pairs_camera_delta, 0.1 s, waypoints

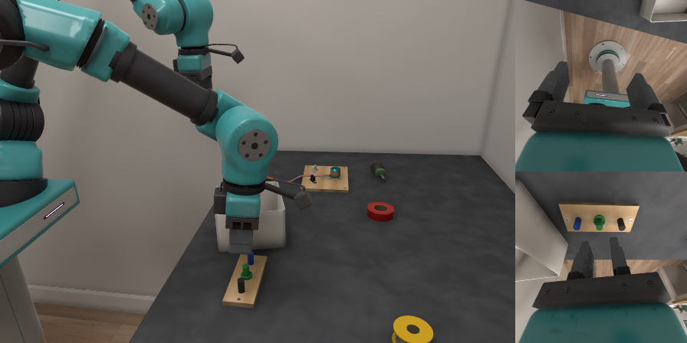R -30 120 692, -7 92 39, 3 39 -92, 29. L -141 -175 947, 4 92 39, -16 39 -91, 94. Camera 470, -4 -92 -39

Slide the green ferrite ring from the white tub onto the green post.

R: position x=-1 y=-22 z=-9 rotation rx=+0.0 ry=+0.0 rz=+0.2 grip=+31
